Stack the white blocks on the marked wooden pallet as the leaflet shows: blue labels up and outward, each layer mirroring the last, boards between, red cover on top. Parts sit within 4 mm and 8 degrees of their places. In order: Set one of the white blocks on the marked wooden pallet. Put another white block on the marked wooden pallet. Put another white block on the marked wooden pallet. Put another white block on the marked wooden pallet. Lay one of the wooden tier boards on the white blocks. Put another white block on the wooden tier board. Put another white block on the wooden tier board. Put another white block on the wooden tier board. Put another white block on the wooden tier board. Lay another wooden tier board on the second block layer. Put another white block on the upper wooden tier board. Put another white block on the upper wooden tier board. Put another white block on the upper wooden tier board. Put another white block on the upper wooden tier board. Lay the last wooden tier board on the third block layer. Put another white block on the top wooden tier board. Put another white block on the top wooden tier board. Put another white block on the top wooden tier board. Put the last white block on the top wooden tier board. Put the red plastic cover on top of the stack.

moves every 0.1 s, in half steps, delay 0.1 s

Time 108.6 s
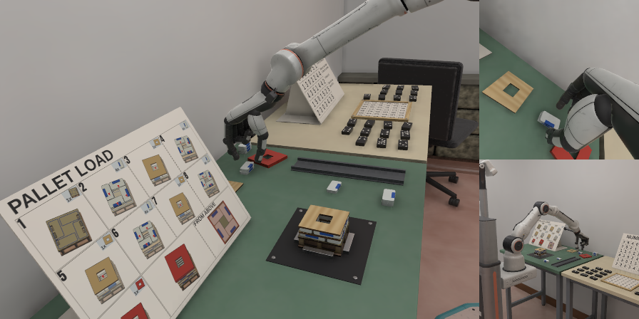C525 R493610489500600500408500540028t521531677i522601678m509562605r485557594l469556585e612502442

hold
hold
R501498498
hold
hold
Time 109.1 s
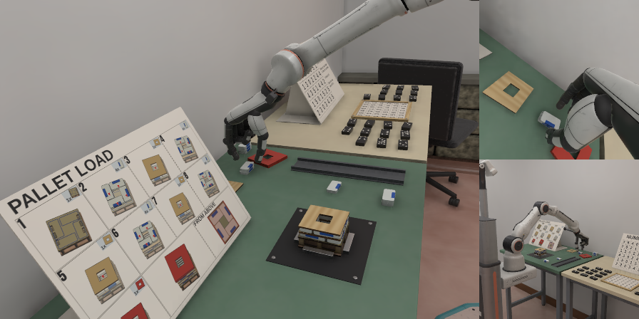C525 R493610488500600500408500540028t521531677i522601678m509562605r485557594l469556585e612502441

hold
R502510501500496500500t500505500i499495500
R501520503500494500500
R501522503500496500500t500505500i500494500
R502516501t500504500i500494500
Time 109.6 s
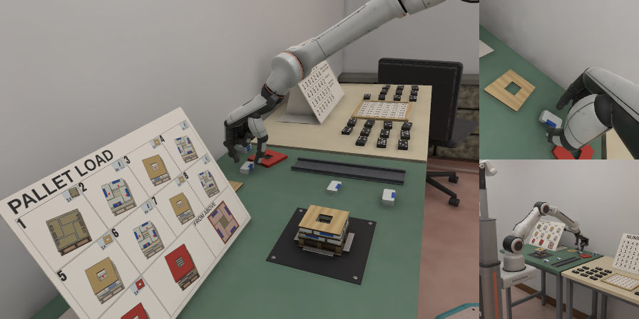C525 R493614489500600500407500537022t521536677i521597678m509562605r485557594l469556585e610504442

R502510501500498500500t500504500i500494500
R502506501t500504500i500494500
R502502501t500504500i501494500
Rt500504500i501494500
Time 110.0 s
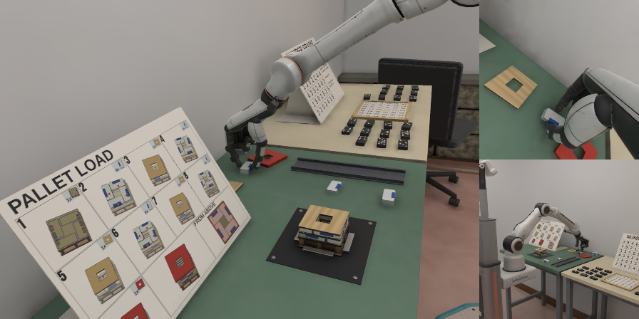C525 R493616489500600500407500536013t522541677i522590679m509562606r485557594l469556585e610505443

Rt500504500i501494500
Rt500505500i500496500
Rt500503499i500496498m500500499
R503496499t500507498i500492497m500500496r500501497l501500497
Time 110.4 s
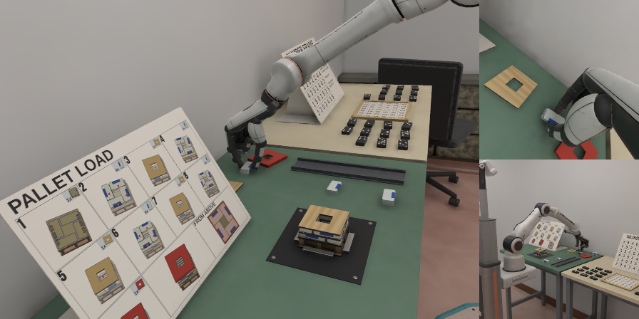C525 R493616489500600500407500536010t522543677i522587679m509562606r485557594l469556585e610505443

R503488499t501510497i502489496m500499495r501500496l501501496
R503476499m500500495r501500496
R504466495500504500500t501511497m500500495r500500496l501501496
R506462487500508500500m500500495r500500496
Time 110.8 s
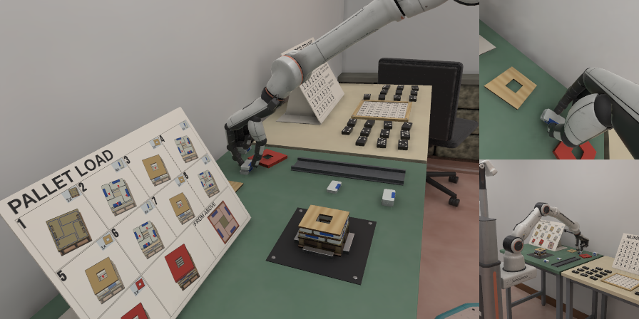C525 R493613489500600500407500537009t522543677i523585678m509562600r486557590l470557581e611503442

R509460475500510500500m500500496r500500496l501501497
R511460468500514500500m500500496r500501496l500501497
R515462463500518500500m500500496r500501496l500501497
R516464459500520500500
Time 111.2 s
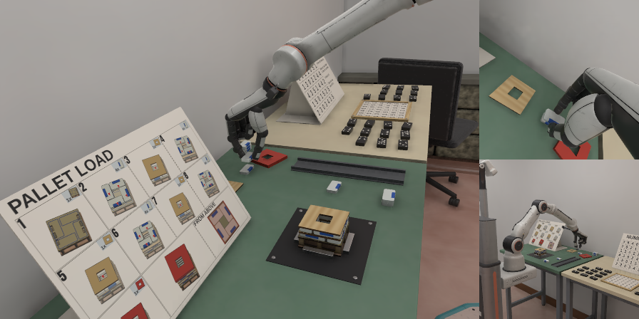C525 R495605483499600500411499545009t522543676i523585678m509562595r486557585l470558577e615496436

R516466455501522498500m500500496r499501496l500501497
R517468451499524497500
R522470444499526497500m500501497r499502498l500501498
R524470438501530498500
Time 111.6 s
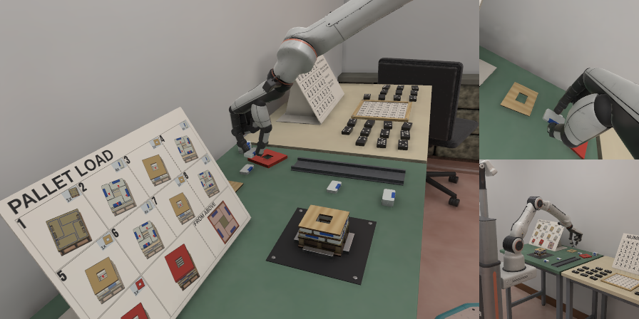C525 R499598473499600499420500561009t522543676i523585678m509562591r486558581l469559573e620490429

R526468431501536498500m500502499r500502499l500500499
R530470421499540497500
R533472412499544496500
R535476406499546496500
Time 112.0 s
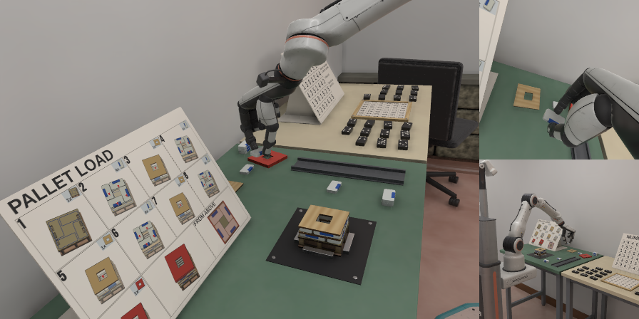C525 R505591457498600499441499581010t522543676i523585678m509564589r486560580l469559572e624486419

R535484404499548496500
R535490404499548496500
R536496402499548496500
R537504401498550495500
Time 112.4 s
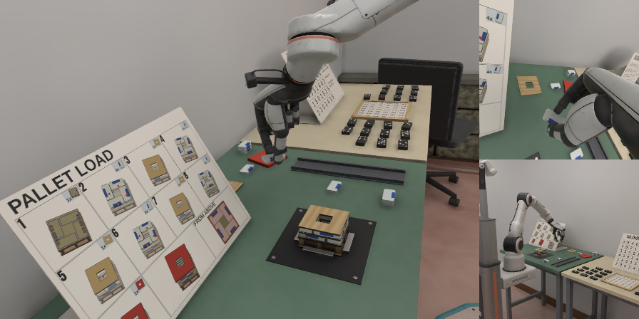C525 R513587434498600501479499598010t522543676i523585678m509564589r486560580l469559572e624487410

R537512401498550495500
R539518399498550495500
R539526399498550495500
R537532407497546497500
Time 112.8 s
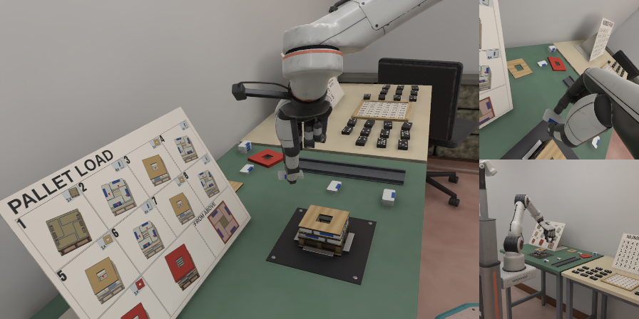C525 R521591413498600501517499599010t522543676i523585678m509564589r486560580l469559572e617492401

R530534421497538497500
R525530439497530497500
R518524462497520497500
R512516477497512497500
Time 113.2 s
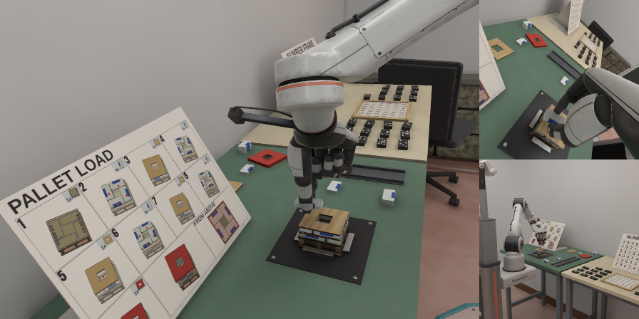C525 R527597399499600501540499592010t522543676i523585678m509564589r486560580l469559572e612498395

R506508489
hold
R503498499498500499500
hold
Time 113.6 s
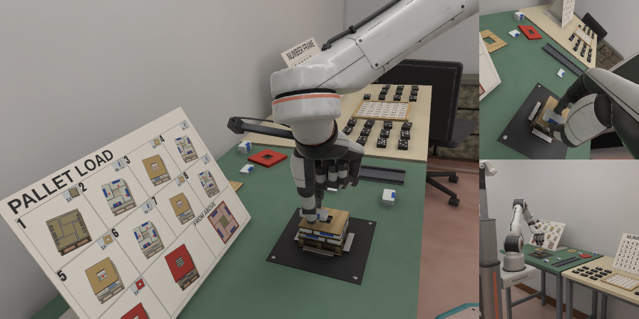C525 R527599398500600500542500591010t522543676i523585678m509564589r486560580l469559572e611499395

R504498501
R503504503498504499500
R502510505498506499500
R501514503
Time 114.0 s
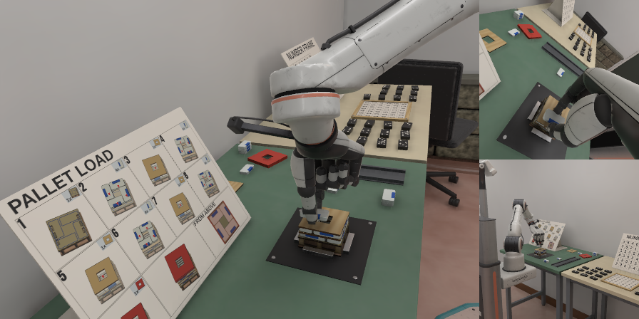C525 R527599398500600500543500590010t522543676i523585678m509564589r486560580l469559572e610500395

R502514501499502502500
R502512501
R503506503t502511498r500501499
R504502501
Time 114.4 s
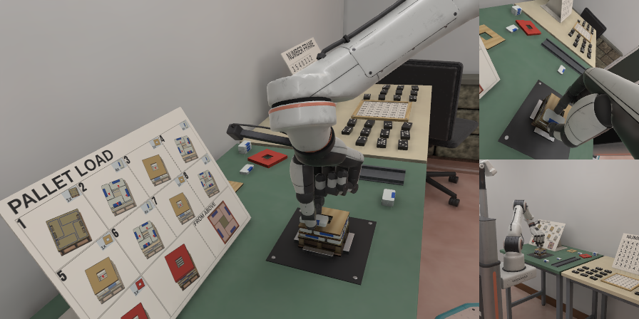C525 R527603398500600499545501590010t522543676i523585678m509564589r486560580l469559572e609501395

hold
R502498501
hold
hold
hold
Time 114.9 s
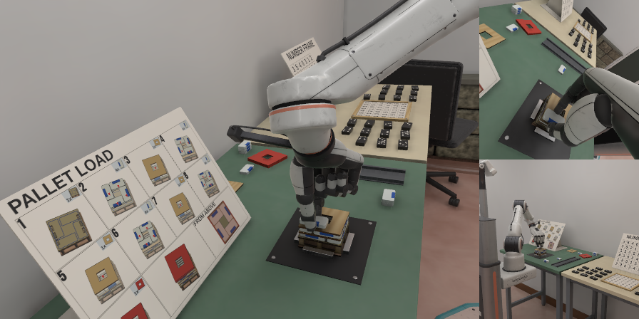C525 R527603398500600499545501589010t522543677i523585678m509564589r486561579l469559572e609501395

R504498501
hold
R503498503
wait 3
Rt501505499i500495499
Rt501500500i500499500
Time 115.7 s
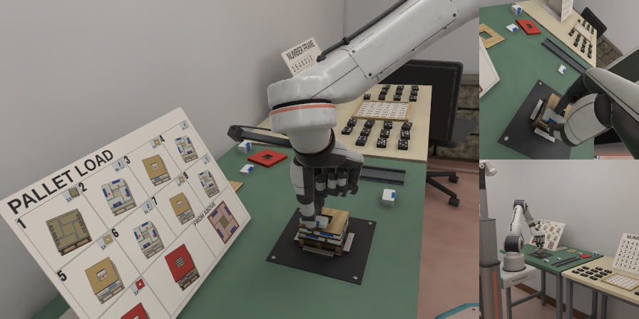C525 R527603398500600499545501589010t522543677i523585678m509564589r486561579l469559572e609500395

Rt500499500i500501500
R502496501t500498500i500501500
R502486501t500498500i500502500
R504476501t500498500i500503500
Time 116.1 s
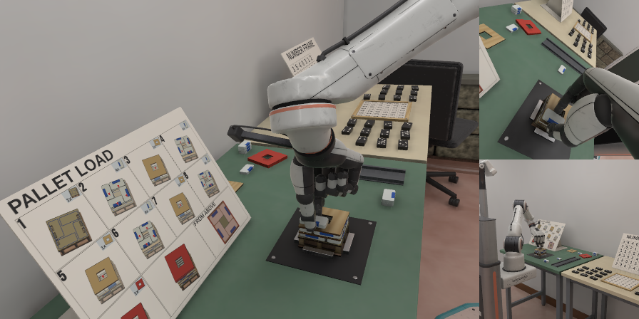C525 R527603398500600499545501590013t523541677i523587678m509564589r486561579l469559572e610500395

R508470503500504500500t499493500i499509500m500497504r500498505l501498504
R512468508500508500500t499491500i499513500m500499505
R529472521500522500500m499498511r500498510l501497508
R550482534501540498500m499501507r500498507l500499505
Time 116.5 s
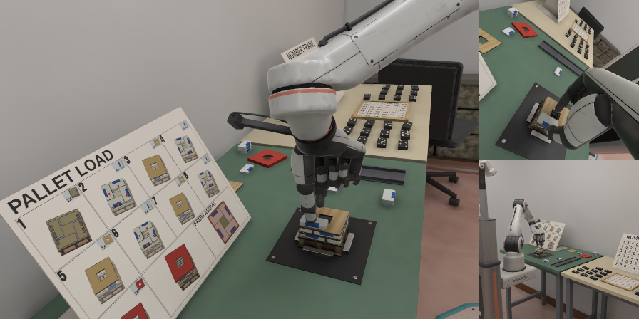C525 R529596400499600499549501587025t522533677i522598678m509562593r486559584l469557576e612497397

R570492550499558497500m500500509r500500505
R583500561498570499500m500500503r500500503l501500502
R590510565499574497500m500500503r500500503l501500502
R592516564499576496500m500500503l501500502
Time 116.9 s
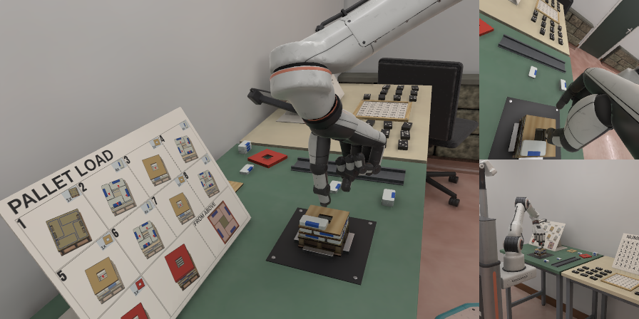C525 R544596411499600499583502556029t521531677i522602678m509562602r486558591l469556581e616492406

R592524564499576496500m500500503r500499502l500500503
R591528566499576497500
R586532562499572497500
R580532555499566497500l501499501
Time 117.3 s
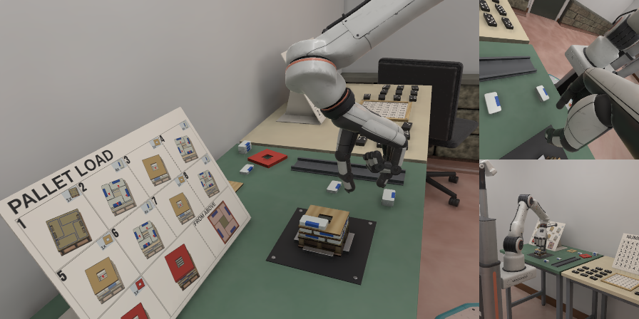C525 R563602425499600500600501502029t521531677i522602678m509562605r486557593l469556584e623487417

R566532546499554497500
R551528537499540497500
R533520522499526497500
R519514511500514500500
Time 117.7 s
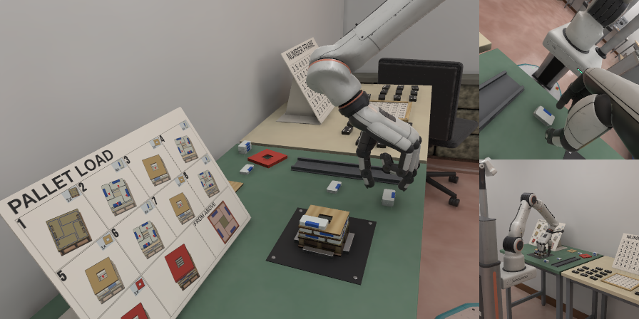C525 R576609435500600499594500465029t521531677i522602678m509562605r486557593l470555585e626486424

R511506506500506500500
hold
hold
hold
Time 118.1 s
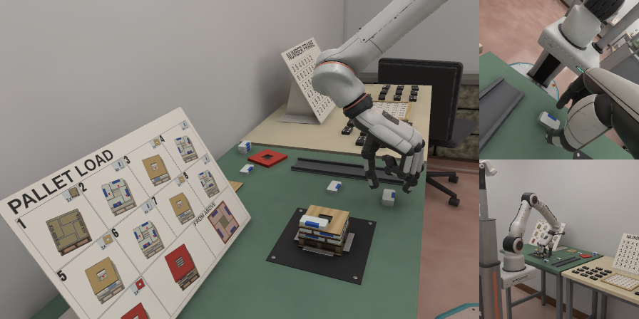C525 R577610436500600499592500461029t521531677i522602678m509562605r486557593l470555585e626486425

R500510500502500501500t500505500i500496500
R498522499t500507500i500494500
R500522500
R500516500500500500500t500506500i500494500
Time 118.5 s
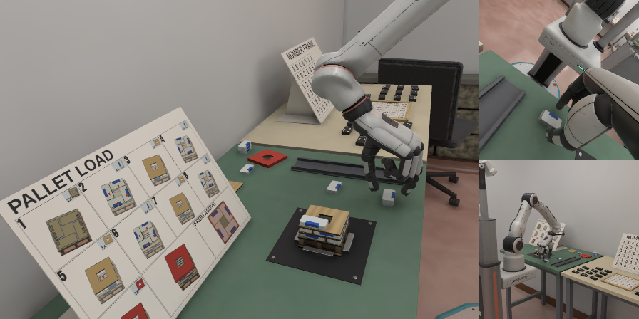C525 R577613436500600500592500461022t522536677i522598678m509562605r486557593l470555585e624487425

R502510501t500505500i500494500
R502506501t500506500i500494500
Rt500505499i500493499
Rt500506500i500493500
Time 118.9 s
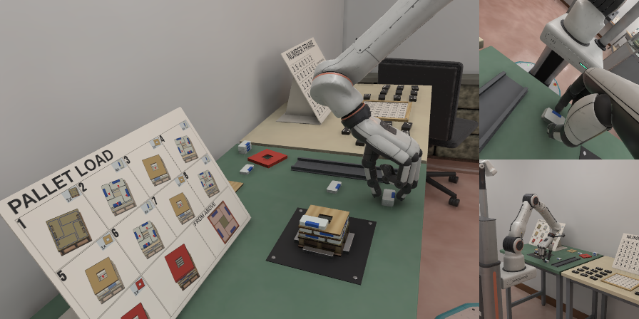C525 R577616436500600500592500461012t522543677i522591679m509562605r486557593l470555585e623488425

Rt500505500i500494500
Rt500503499i500497499l500500499
Rt500506497i501494497m500500497r500501497l500501497
R502498501t500510496i501491496m500499495r500500496l501500496
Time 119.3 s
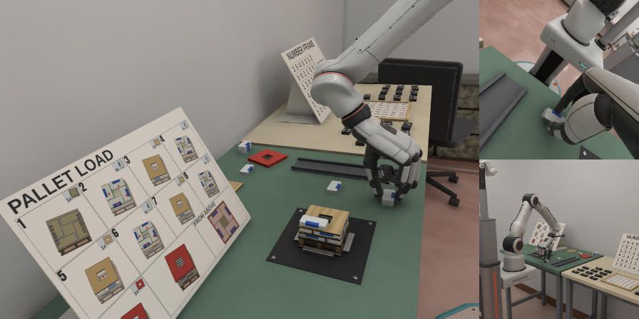C525 R577616436500600500592500461009t522544677i522588679m509562605r486557593l470555584e623488425

R502486501r500500496l501501496
R501472498500498500500t501510498m500500495r499500496l501501496
R493464495500486500500m500500495r499500496l501501496
R484464490500468500500r500501496
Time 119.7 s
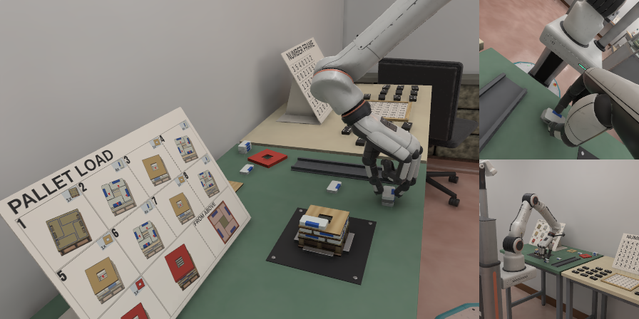C525 R577612436500600500593500463008t521545676i522587678m509562599r486557588l470557579e625486424

R472468482500444500500m500500496r500501496l500501497
R459474477503424499500m500500496r500501496l500501497
R452480473503412499500
R451484470503406499500m500500496r499501497l500501497
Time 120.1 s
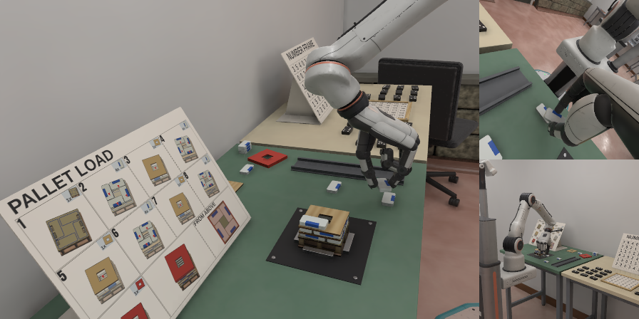C525 R568605431500600500598500517008t521545676i522587678m509562594r486558583l470558575e624486416

R451486470502406501500
R449488471502406501500m500501497r500502498
R449488471502404501500
R450488472501406503500m500502498r500502499l500501499
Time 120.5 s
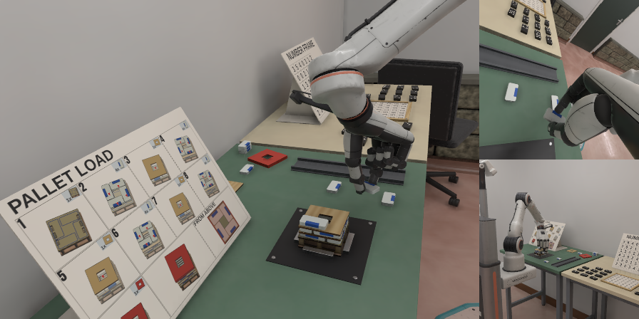C525 R558603425501600500569500572008t521545676i522588678m510562590r486559580l469559573e627485407

R450486472501404503500
R450488472501404503500
R450488472499406502500
R450488472499406502500
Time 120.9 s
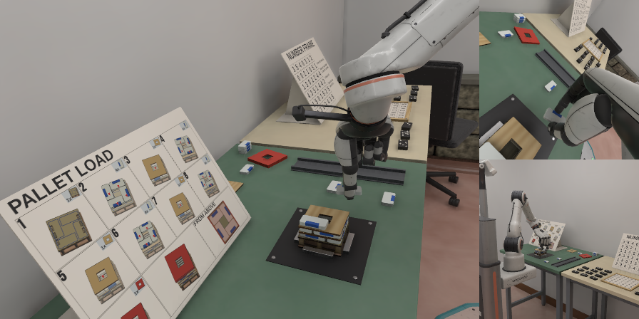C525 R545600418502600500495500600009t521545676i522588678m510564589r486560580l469560572e636480405

R452486473501408504500
R452488473499410504500
R458490475499416504500
R461492478498424506500
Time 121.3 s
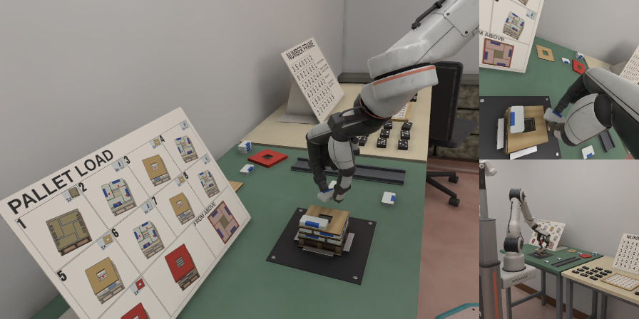C525 R534598412502600501433501575009t521545676i522588678m510564589r486560580l469560572e644477408

R470496483498438506500
R476498490499454504500
R486500493497470503500
R493502495497482503500
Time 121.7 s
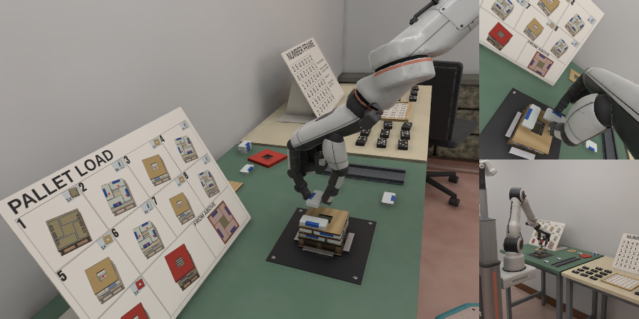C525 R528598409501600501412500547009t521545676i522588678m510564589r486560580l469560572e645476410

hold
R501500503499498502500
hold
hold
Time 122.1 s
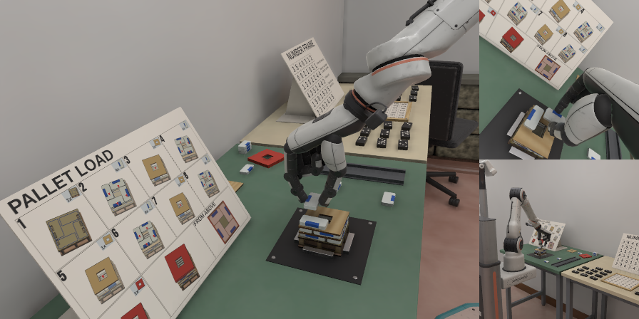C525 R528599409500600500409500542009t521545676i522588678m510564589r486560580l469560572e645476410

R502504501
R504510501497502501500
R504514501
R504514501
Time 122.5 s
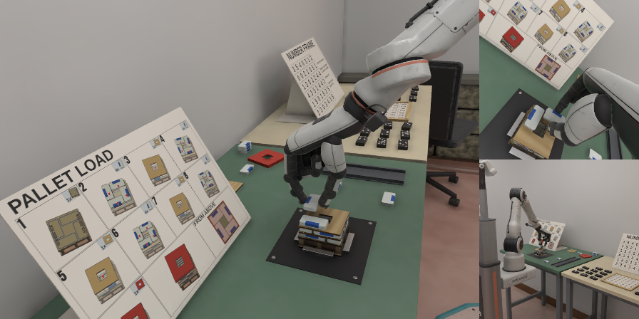C525 R528600409500600499410500543009t521545676i522588678m510564589r486560580l469560572e644477410

R502512501
R502508501
hold
hold
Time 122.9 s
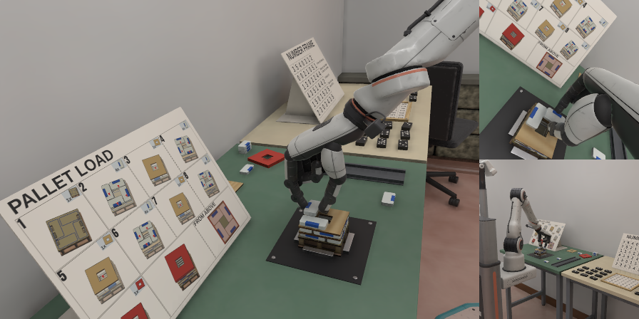C525 R528603408500600499410500543009t521545676i522588678m510564589r486560580l469560572e643477410

hold
R504500501t501508498i501493498
Rt500503499i500497499
Rt500499500i500501500
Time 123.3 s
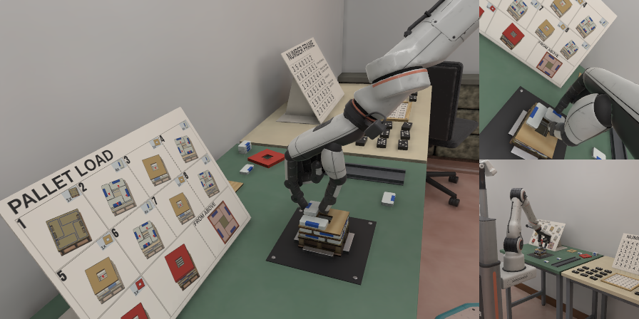C525 R528603409500600499410500543009t521545676i522588678m510564589r486560580l469560572e643477410

R501496503i500501500
R501486503t500498500i500502500
R502476501t500498500i500502500
R501468504t500494500i500505500m500499502r500499501l500499501
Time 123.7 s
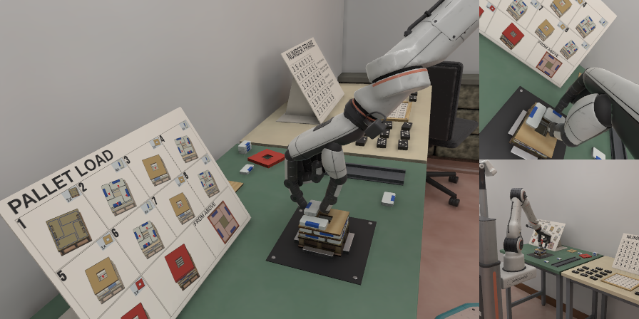C525 R528602409500600499410500543012t521543677i522590678m510564589r486560580l469560572e644477410

R496466511t500489500i499511500m500498507r500499502l501498505
R485470537i499509500m500499505r500498509l500498504
R474478563i500506500m499498511r500498507l501498508
R462488591m499500509l500499505
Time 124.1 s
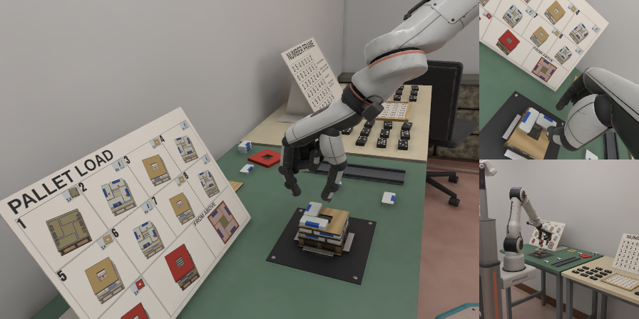C525 R525595414500600499410500543027t521533677i521600678m510562595r486558585l469558576e645476412

R456496608502500501500m500500504r500500503l500501504
R455504616m500500503r500500503l501500502
R458506615m500500503l501500502
R460508615r500500503
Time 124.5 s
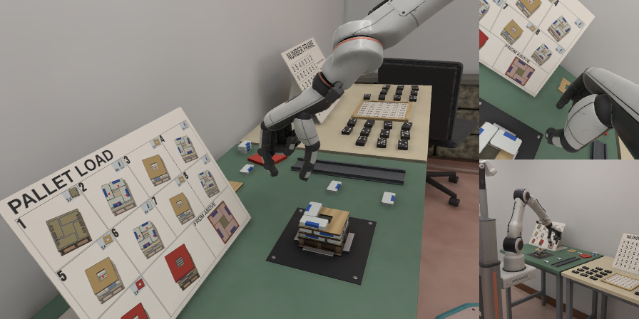C525 R515596437501600499409501542028t521532676i522601678m509561602r486558590l469557582e635480419

R462508616m500501502r500500503l500499502
R464510617
R466510615m500500501
R469512614l501499501
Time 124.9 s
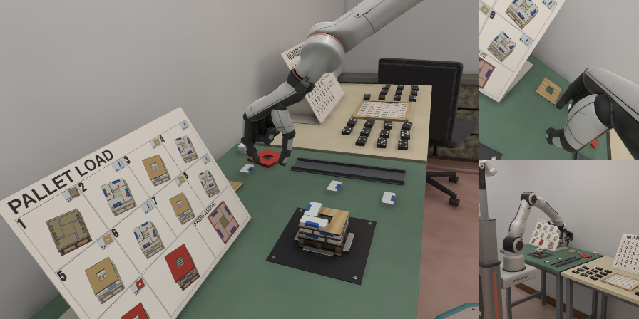C525 R506598461501600499409502542028t521532676i522601678m509562605r486557593l469556584e625487428

R469512618
R471514621
R474514622
R476516623
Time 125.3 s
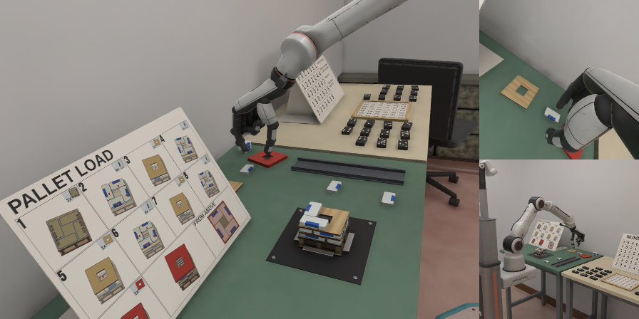C525 R498601487501600499409502542028t521532676i522601678m509562605r486557593l470555585e616498441

R479516622503502503500
R481516614
R485514605
R490514583
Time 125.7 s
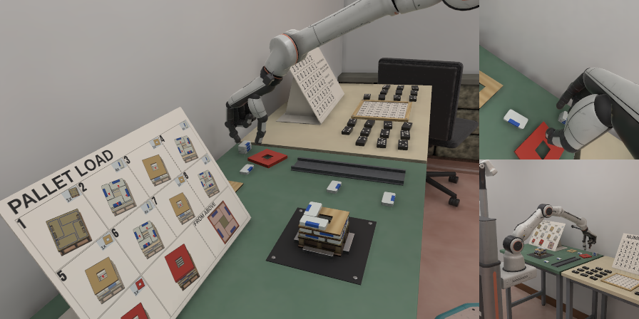C525 R493605513501600499409501542028t521532676i522601678m509561605r486557593l470555585e609513454

R493514563
R494510540
R498508523
R499502508
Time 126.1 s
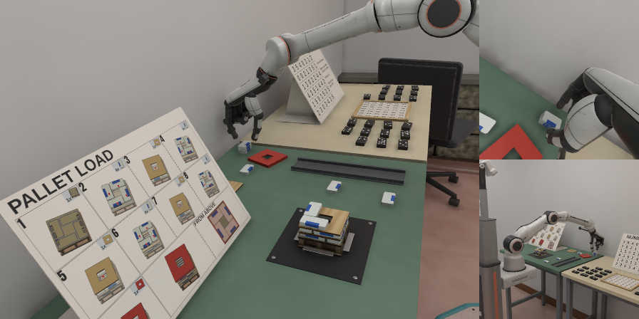C525 R491608525500600499410501543028t521532676i522601678m509561605r486557593l470555585e607521459

hold
hold
hold
hold
